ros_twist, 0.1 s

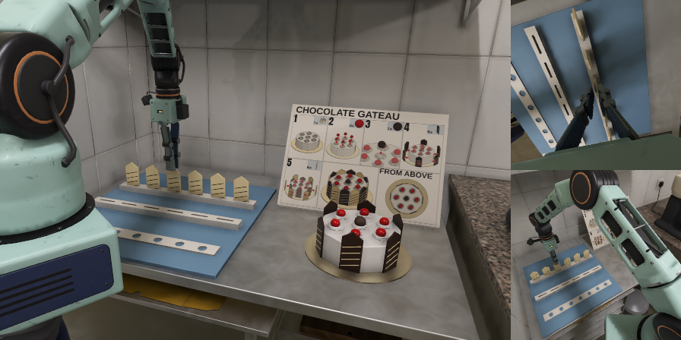R 442 453 914, 1 0 -100, 83 56 1, 12. Base. Camera -16 -477 1251, 60 73 -33, 78 -63 2

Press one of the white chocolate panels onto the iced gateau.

twist: {linear: {x: -0.003, y: 0.000, z: -0.042}, angular: {x: 0.00, y: 0.00, z: 0.00}}
gripper: {position: 0.012}
cmd_vel: {linear: {x: 0.000, y: 0.000}, angular: {z: 0.00}}
